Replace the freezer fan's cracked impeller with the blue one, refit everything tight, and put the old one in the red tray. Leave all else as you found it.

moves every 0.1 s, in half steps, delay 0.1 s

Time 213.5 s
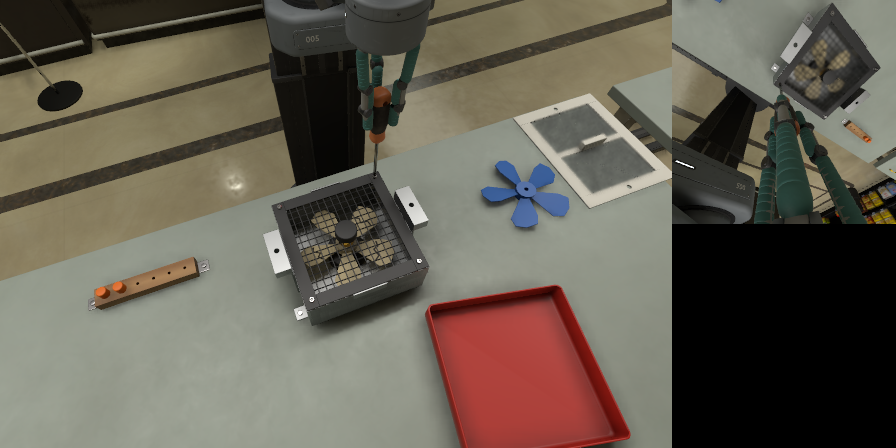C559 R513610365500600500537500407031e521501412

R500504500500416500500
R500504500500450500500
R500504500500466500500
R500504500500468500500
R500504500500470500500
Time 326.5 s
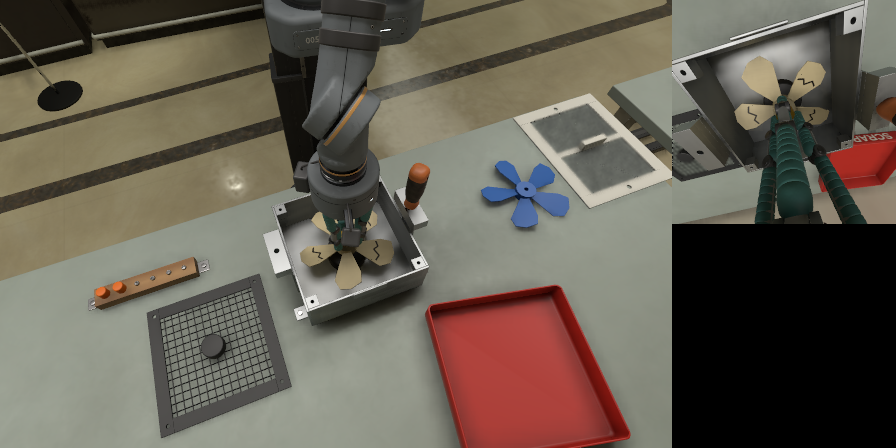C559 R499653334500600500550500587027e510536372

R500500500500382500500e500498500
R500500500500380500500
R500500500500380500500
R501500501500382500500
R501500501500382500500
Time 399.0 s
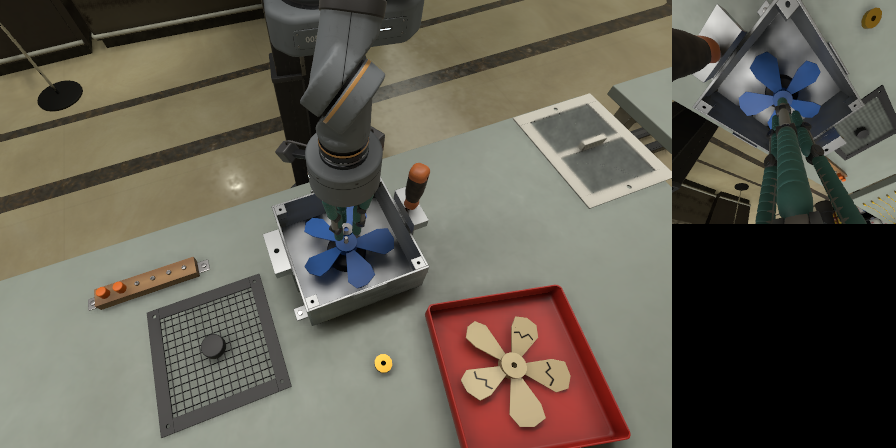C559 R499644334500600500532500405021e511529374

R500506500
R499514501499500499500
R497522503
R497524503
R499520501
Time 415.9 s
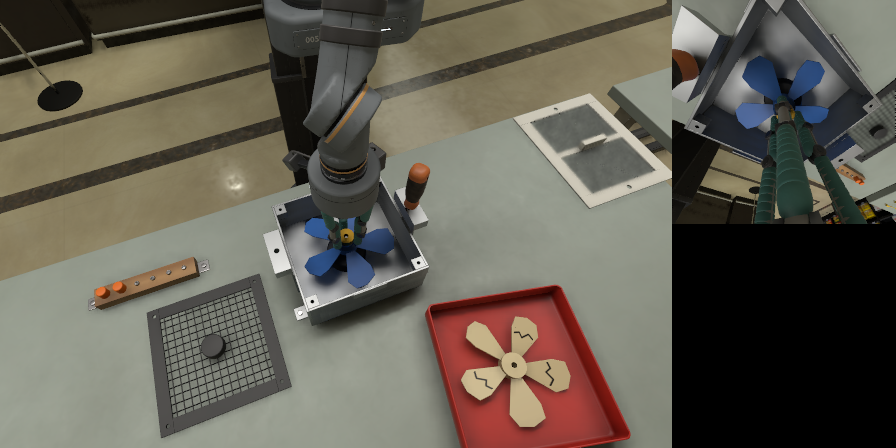C559 R499653334500600500499500400027e511535373

R499498501500618500500
R499498501500618500500
R499498501500618500500
R499498501500620500500e502506510
R499498501500620500500
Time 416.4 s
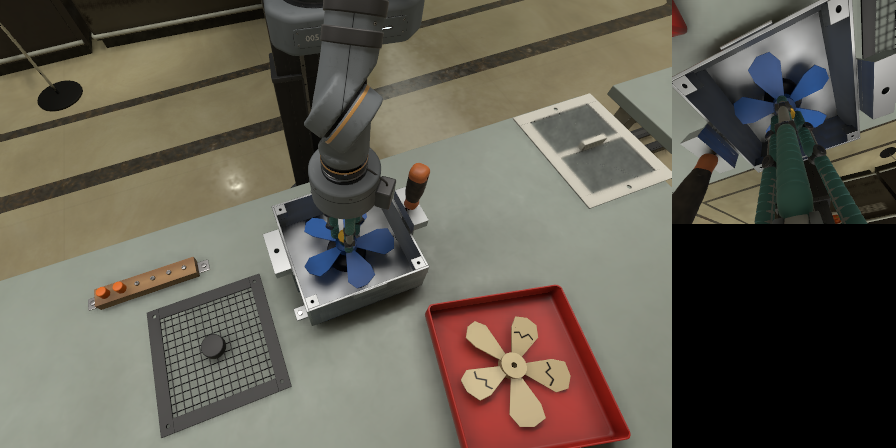C559 R499653334500600500411500455027e511536373

R500498503500618500500
R500498503500618500500
R499498504500618500500
R499498504500618500500e500504508
R499498504500620500500
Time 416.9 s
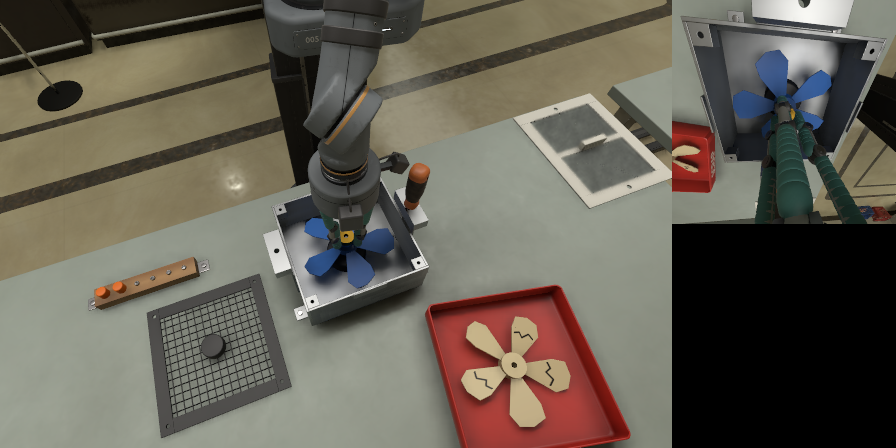C559 R499653334500600500419500559027e511537374

R499498504500620500500
R499498504500618500500
R499498504500618500500
R502498504500618500500e502504507
R502498504500620500500
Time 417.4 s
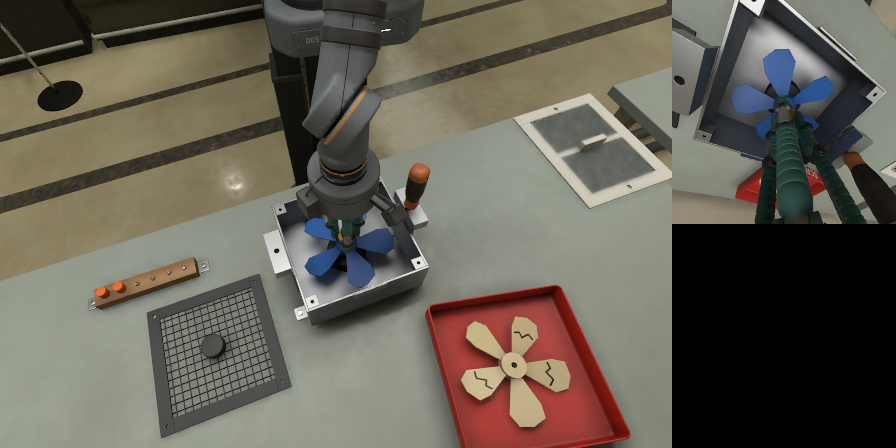C559 R499653334500600500515500599027e511538375

R502498504500620500500
R502498504500618500500
R502498504500618500500e502504507
R502498504500618500500
R502498504500618500500
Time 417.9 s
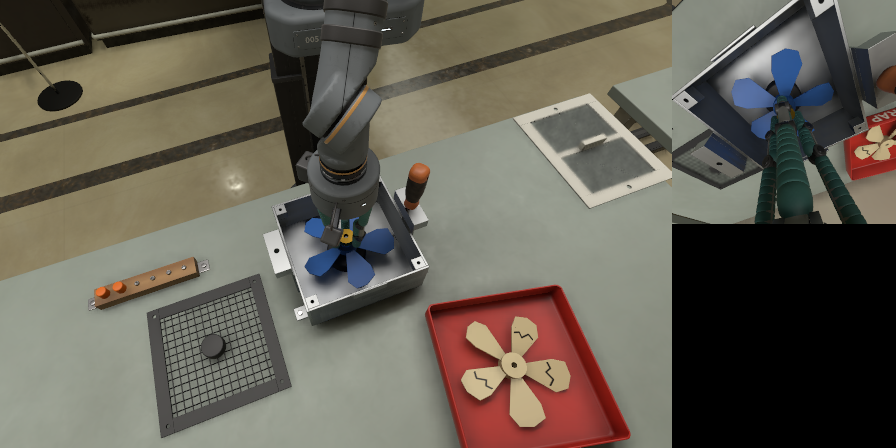C559 R499653334500600500595500531027e511539376

R503498503501610499500
R503498503500570497500
R501498501500526500500
hold
hold
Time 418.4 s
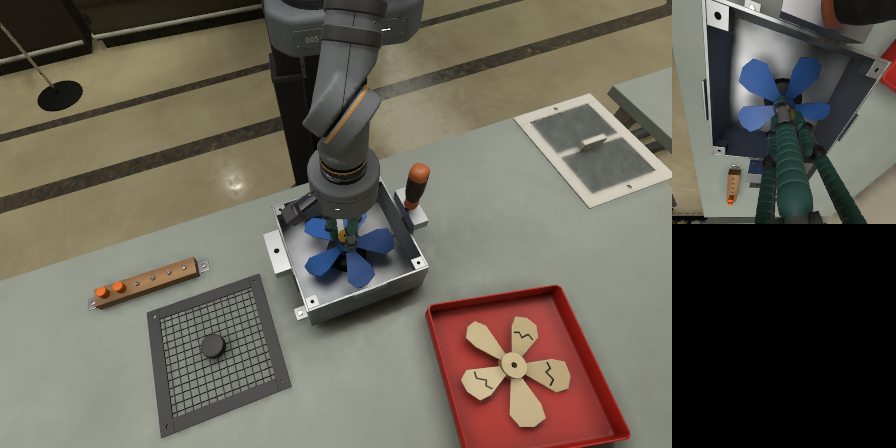C559 R499653334500600500598500479027e511539376

R501498501500452500510e502502507
R501498501500402500500
R501500501500382500500
R500502500500382500500
R499502499500382500500
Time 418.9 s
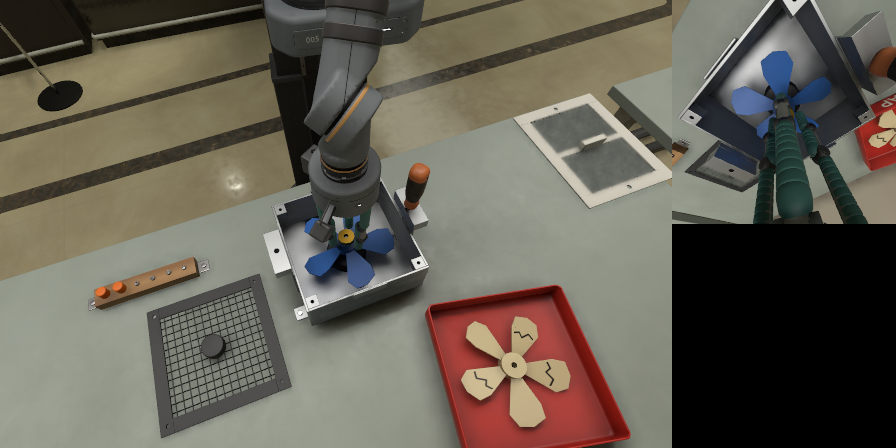C559 R499653334500600500584500554037e511539376

R500500500500382500500e499502499
R500498500500382500500
R499498501500380500500
R500502500500382500500
R499502499500382500500
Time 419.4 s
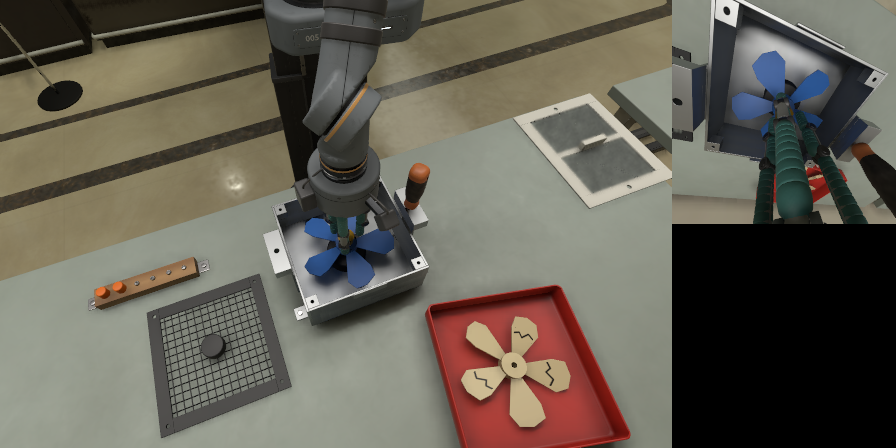C559 R499653334500600500491500600037e511538375

R500500500500382500500e500498500
R501498501500382500500
R501498501500382500500
R500500500500382500500
R499502499501382501500
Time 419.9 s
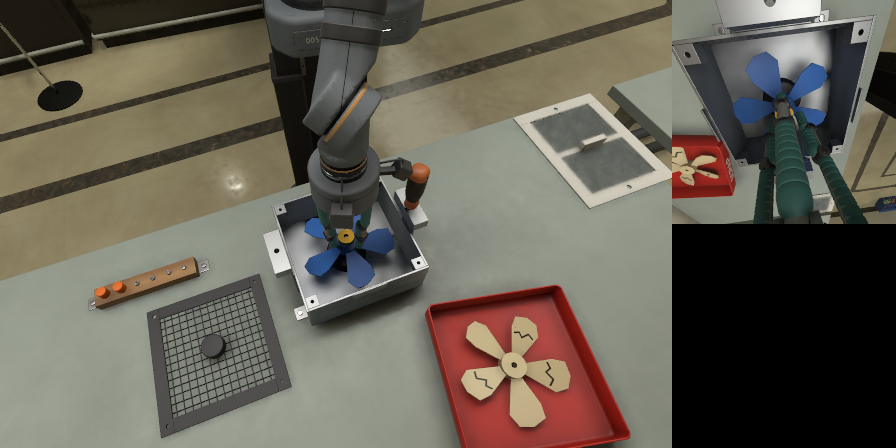C559 R499653334500600500407500537037e511537374

R499500499501382501500e501498499
R500498500500382500500
R501500501500380500500
R500502500500380500500
R500500497500382500500e499502499
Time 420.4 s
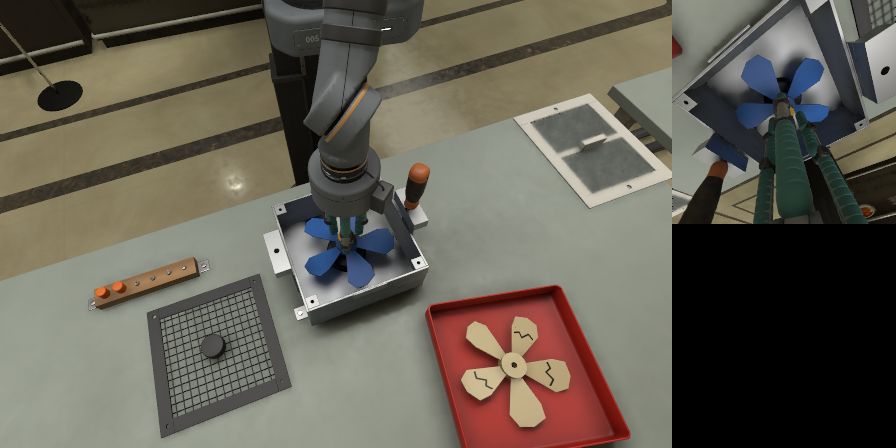C559 R499653334500600500425500434037e511536373

R500500500500382500500
R500500503500382500500
R499500501500382500500
R500500500501382501500
R501500499500382500500e500498497
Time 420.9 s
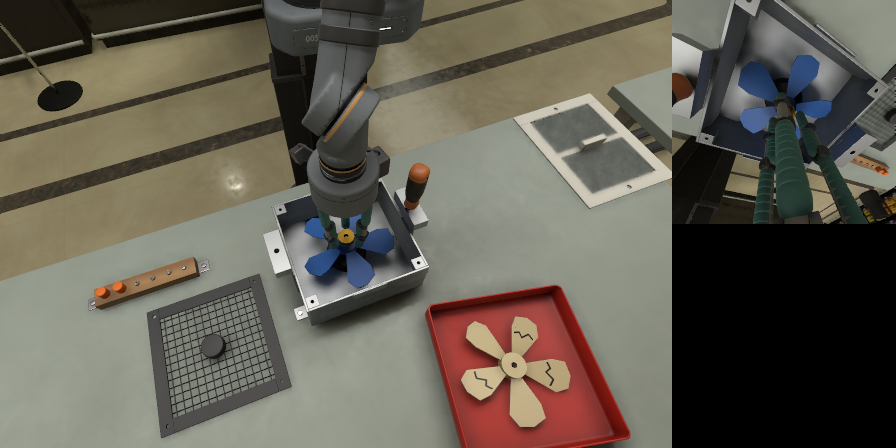C559 R499653334500600500534500406037e510535372

R500500500500390500500
R499500501500430500500
R500500500500474500500
hold
hold
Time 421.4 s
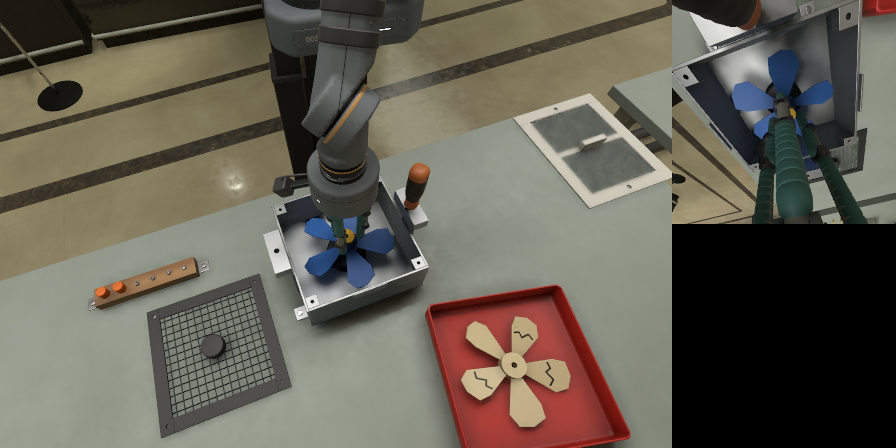C559 R499653334500600500570500428037e510534372

R500500500500500500487
hold
hold
hold
R501500501500508500500
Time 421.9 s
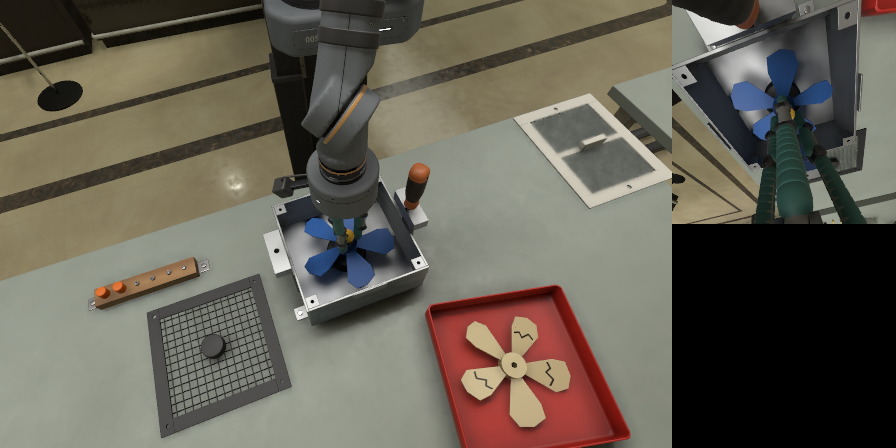C559 R499653334500600500570500429028e510535372

R501500501500550500500
R501500501500594500496
R501500501500614500500e503504508
R501500501500618500500
R501500501500618500500
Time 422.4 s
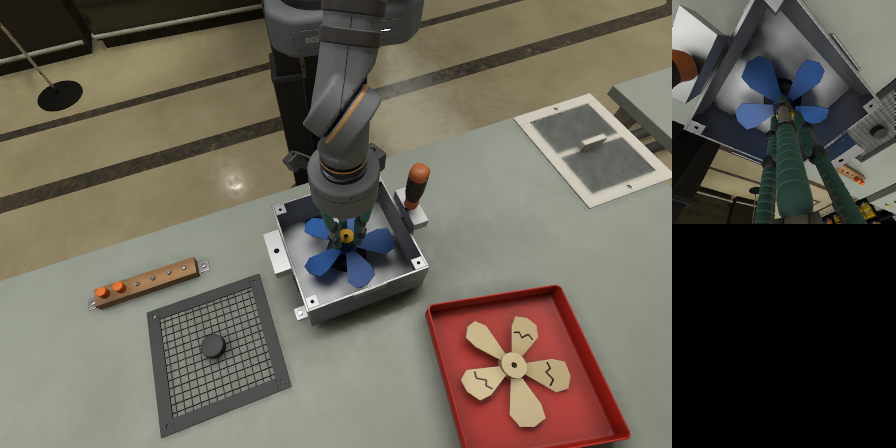C559 R499653334500600500499500400027e511535373

R501500501501618499500
R501500501500618497500
R501500501499620499500e500508511
R500500503500620500500
R500500503500618500500
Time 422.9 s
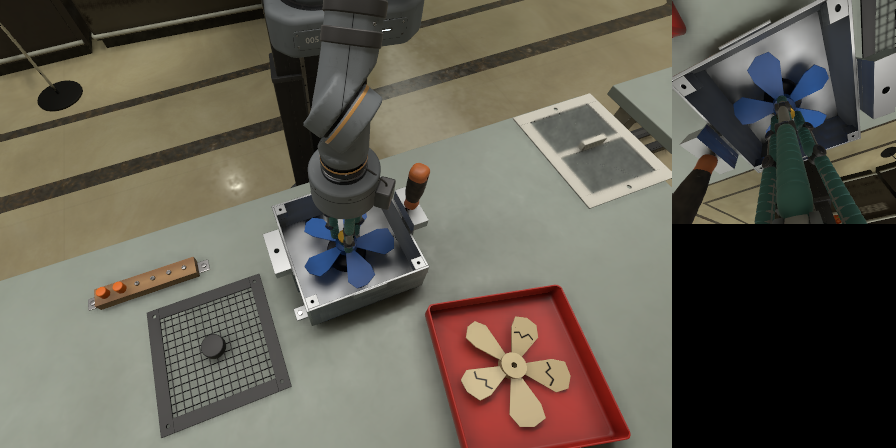C559 R499653334500600500410500456027e511537374

R499500501500618500500
R499500501500618500500
R499500501499618499500e499506510
R500500503499618499500
R500500503500620500500
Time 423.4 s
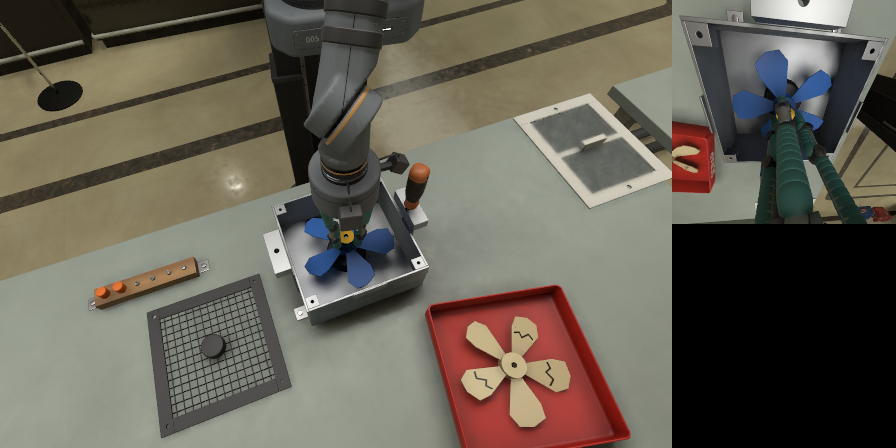C559 R499653334500600500419500559027e511538375

R500500503501620499500
R500500503500618500500
R500500503500618500500e502504507
R500500503500620500500
R500498503501620499500
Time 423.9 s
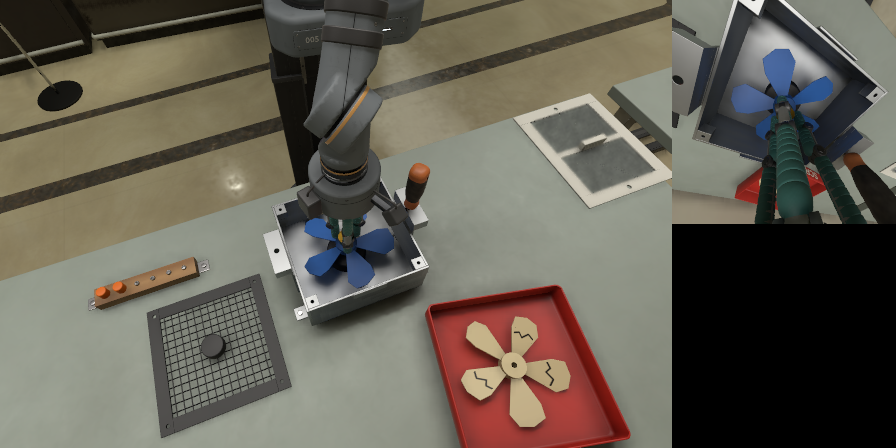C559 R499653334500600500516500599027e511538375

R500500503501618499500
R500500503500618500500e502504510
R500500503500618500500
R502500504500618500500
R502500504500618500500
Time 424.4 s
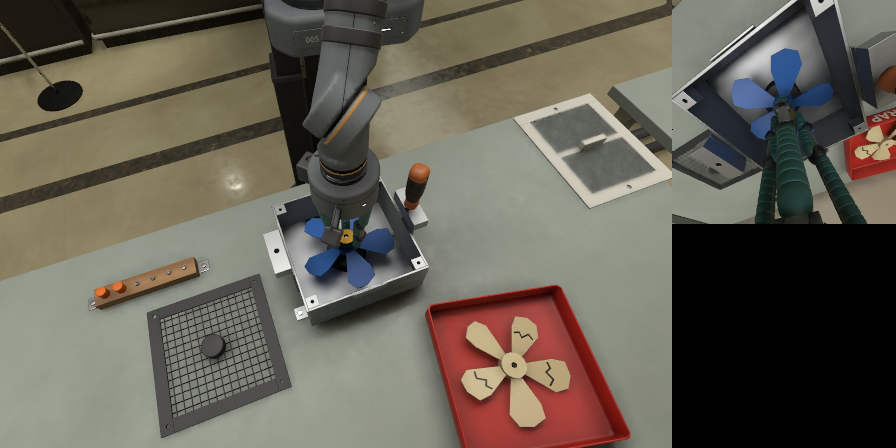C559 R499653334500600500595500531027e511539376

R502500504501610499500
R502500504501570499500
R502500504501526499500
hold
hold
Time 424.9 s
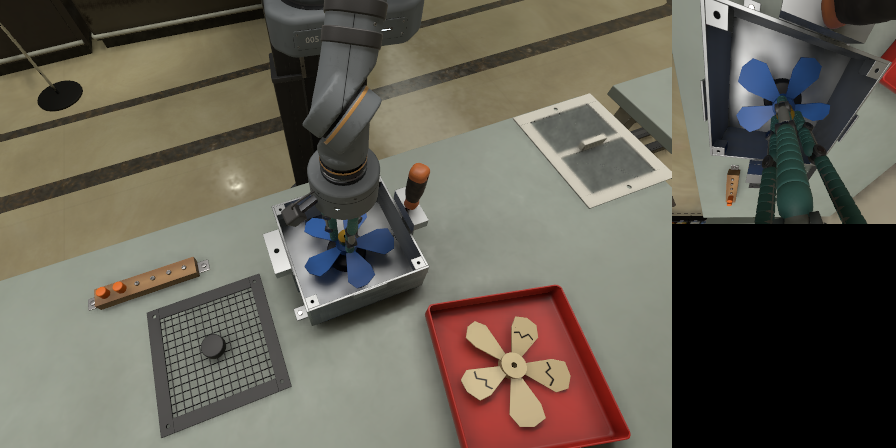C559 R499653334500600500598500479027e511539376

R502498504500452500510e500502503
R502498504500402500500
R502500504500382500500
R500500500500380500500
R499500499500380500500e497502497
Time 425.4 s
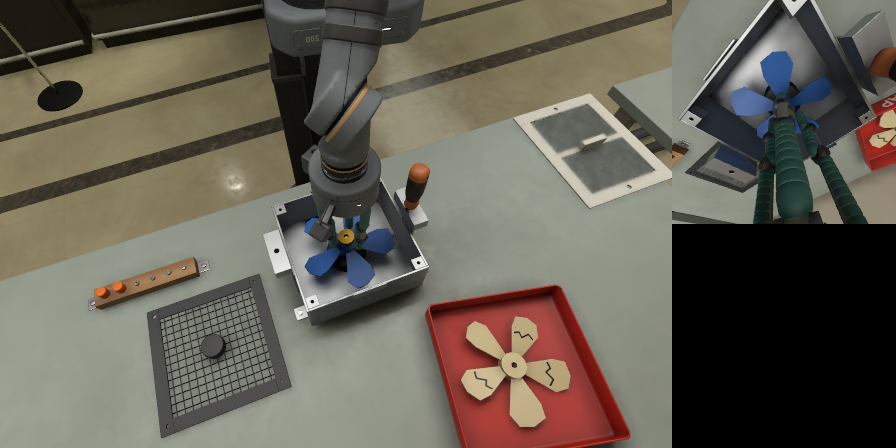C559 R499653335500600500584500554038e511539376

R500500497500382500500
R500500500500382500500
R499500501500382500500
R500500500500380500500
R499500499500382500500e500498500
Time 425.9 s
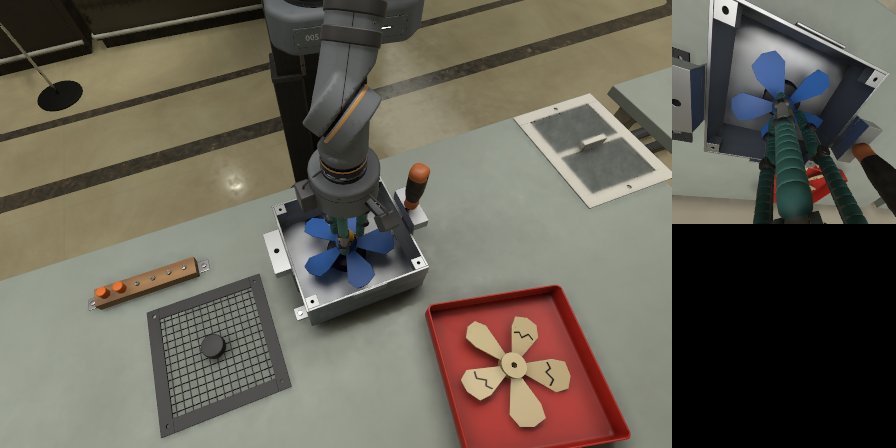C559 R499653334500600500490500600037e511538375

R500500500500382500500
R500498500500382500500
R500498500500382500500
R500502500500382500500e499500499
R499500499500382500500
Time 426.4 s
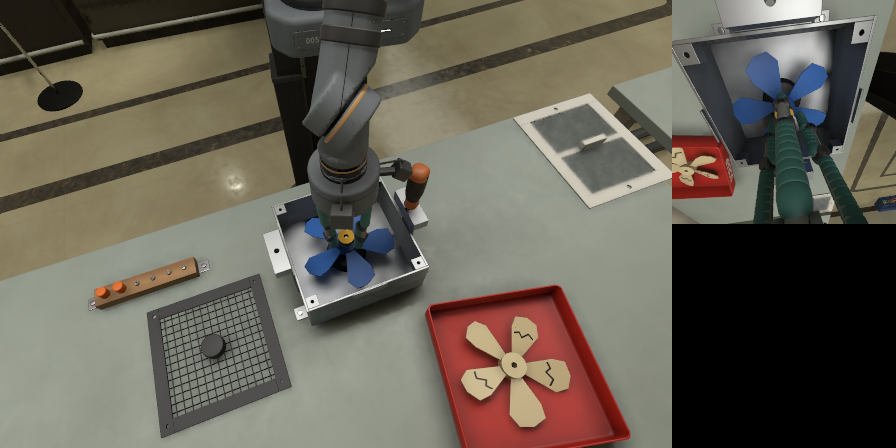C559 R499653334500600500407500537037e511537374

R500500500500382500500
R500502500500382500500
R501500499500382500500
R500500500500382500500e500502500
R499500501499382501500
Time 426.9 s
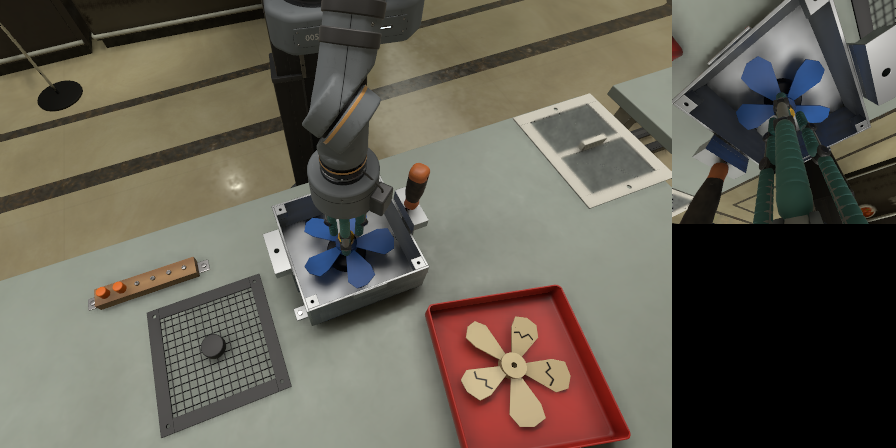C559 R499653334500600500424500434037e510536373

R499500501499382501500
R500498500501380501500
R501500499501382501500
R501500499500382500500
R500500500500382500500e499500499
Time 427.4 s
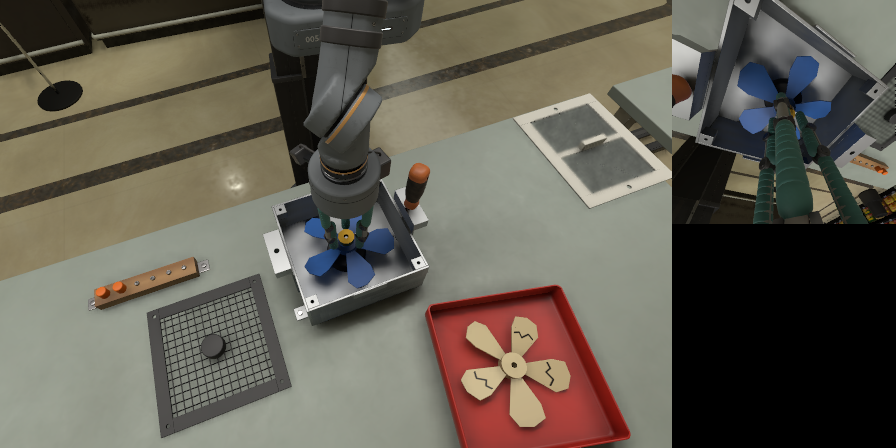C559 R499653334500600500524500403037e510535372

R499500501500390500500
R499500501500430500500
R500500500500474500500
hold
hold
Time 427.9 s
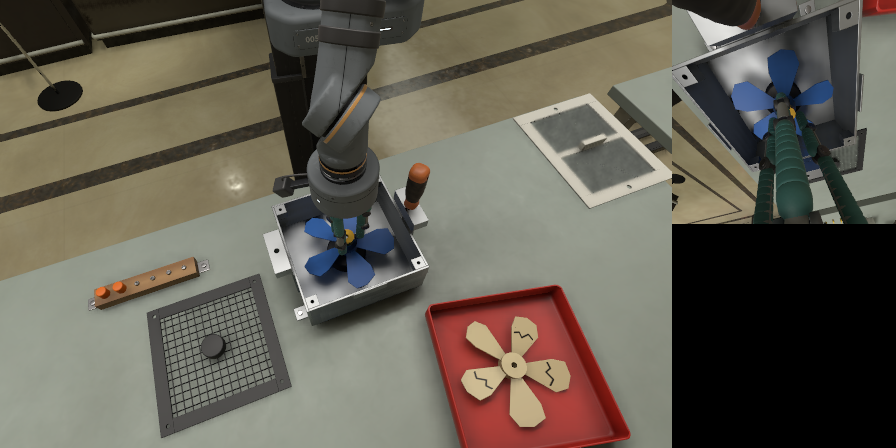C559 R499653334500600500570500428038e510535372

R500500500500500500487
hold
hold
hold
R501500501500508500500
R501500501500550500500
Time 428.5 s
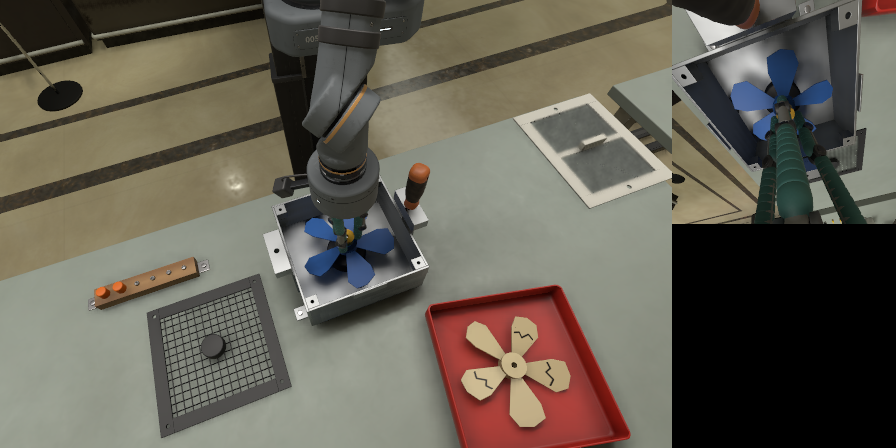C559 R499653334500600500570500428028e510535372

R501500501500594500496
R501500501500614500500
R501500501501618499500e500510508
R501500501501618499500
R501500501500618500500
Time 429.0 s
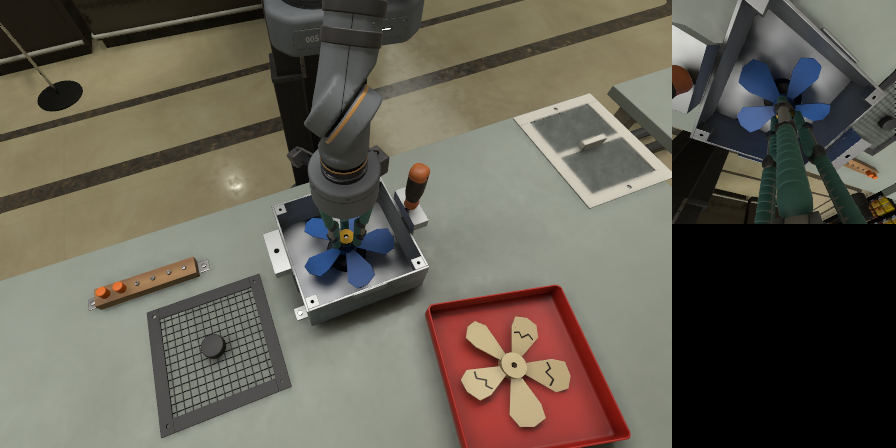C559 R499653334500600500488500401027e511536373

R501500501500618500500
R500500500499620499500
R499500501499620499500
R499500501500618500500e500506506
R499500501500618500500
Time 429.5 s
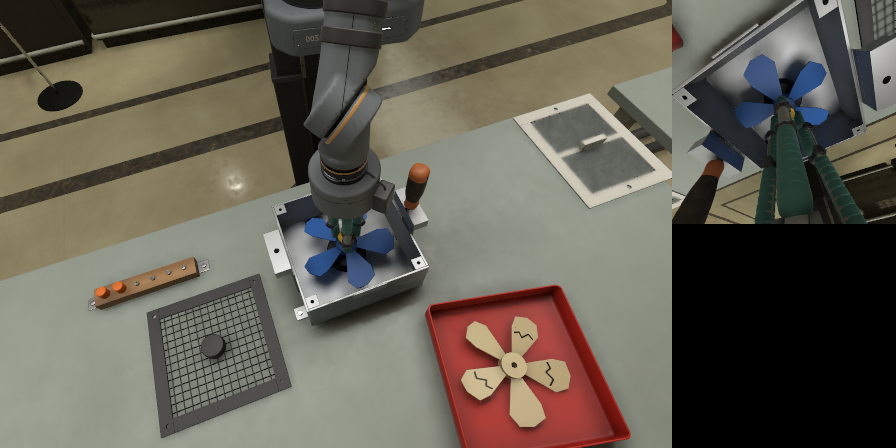C559 R499653334500600500406500466027e511537374

R500500503500618500500
R500500503500618500500
R500500503500618500500e500508506
R500500503500618500500
R499500504500618500500
